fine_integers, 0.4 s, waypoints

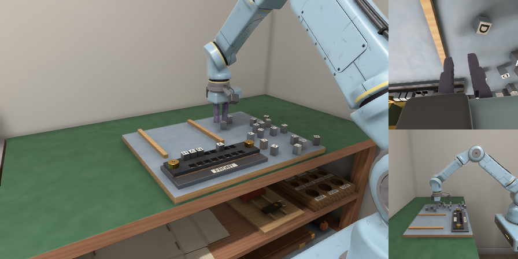R 630 -74 77, 0 0 -100, 7 -100 0, 21. Camera -37 391 363, 81 -46 -37, -50 -87 0
63035,-7406,7652,31376,1153,-66,2102

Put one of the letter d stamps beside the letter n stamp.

66561,-10996,6839,31025,-4645,36,2102
